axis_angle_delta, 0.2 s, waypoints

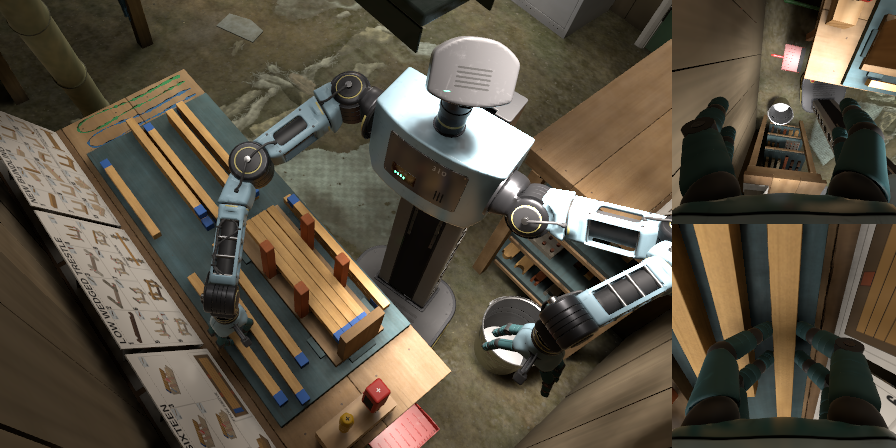R 578 -190 48, 0 0 -100, 98 -22 0, 19, tips 19 -17 131, 19 18 131, -19 18 131, -19 -17 131. L 332 381 372, 0 0 -100, -5 -100 0, 112, tips 19 66 131, 19 -66 131, -19 -66 131, -19 66 131. Base. Camera 821 243 1414, -42 -27 -87, -61 79 5

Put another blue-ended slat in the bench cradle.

right position: 0.0 0.0 1.0; gripper: 0.4; thumb: 0.0 1.0 -0.3; index: 0.0 -1.7 -0.6; middle: 0.0 -1.7 -0.7; ring: 0.0 1.5 -0.6
left index: 0.0 0.0 0.0; middle: 0.0 0.0 0.0; ring: 0.0 0.0 0.0
base: 0.0 0.0 0.0
